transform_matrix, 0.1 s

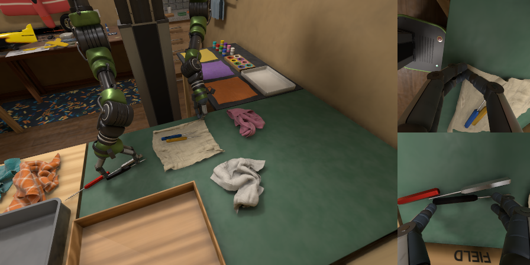R 501 -238 36, -1 2 -100, -26 97 2, 103, tips 0 -61 145, 12 59 146, -12 59 146. L 315 157 25, 9 0 -100, 98 17 9, 0, tips 0 5 146, 12 -2 147, -12 -3 147. Base. Camera 986 -65 600, -68 21 -70, 32 95 -4
right matrix: -0.967 -0.257 -0.007 0.501 -0.257 0.966 0.017 -0.238 0.002 0.018 -1.000 0.036; gripper: 0.103; thumb: 0.000 -0.061 0.145; index: 0.012 0.059 0.146; middle: -0.012 0.059 0.146
left matrix: -0.168 0.982 0.091 0.315 0.986 0.169 -0.002 0.157 -0.018 0.089 -0.996 0.025; gripper: 0.000; thumb: 0.000 0.005 0.146; index: 0.012 -0.002 0.147; middle: -0.012 -0.003 0.147
base: 0.000 0.000 0.000

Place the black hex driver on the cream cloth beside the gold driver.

right matrix: -0.959 -0.284 -0.001 0.510 -0.284 0.959 0.005 -0.262 -0.001 0.005 -1.000 0.034; gripper: 0.102; middle: -0.012 0.059 0.147
left matrix: -0.169 0.981 0.092 0.315 0.986 0.169 -0.002 0.157 -0.017 0.090 -0.996 0.025; thumb: 0.000 -0.023 0.127; index: 0.012 0.020 0.134; middle: -0.012 0.019 0.134
